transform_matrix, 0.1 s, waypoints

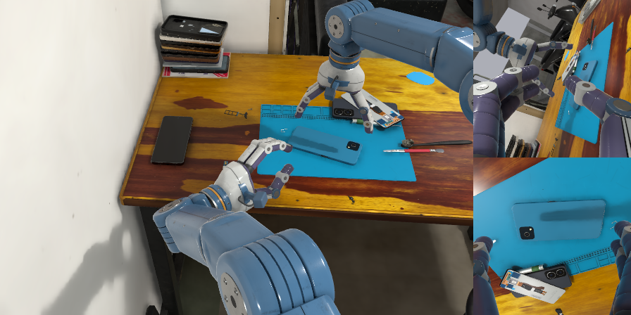R 690 -336 859, 0 0 -100, 90 43 0, 126, tips 0 -78 144, 12 76 145, -12 77 145. L 639 -130 907, -1 -100 0, -38 0 -93, 29, tips 0 24 146, 12 -22 147, -12 -22 146. Camera 220 331 1533, 54 -45 -71, -65 -76 -1
right matrix: -0.434 0.901 -0.002 0.690 0.901 0.434 -0.001 -0.336 0.001 -0.002 -1.000 0.859; gripper: 0.126; thumb: 0.000 -0.078 0.144; index: 0.012 0.076 0.145; middle: -0.012 0.077 0.145
left matrix: -0.926 -0.378 -0.008 0.639 0.007 0.004 -1.000 -0.130 0.378 -0.926 -0.001 0.907; gripper: 0.029; thumb: 0.000 0.024 0.146; index: 0.012 -0.022 0.147; middle: -0.012 -0.022 0.146

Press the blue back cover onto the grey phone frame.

done
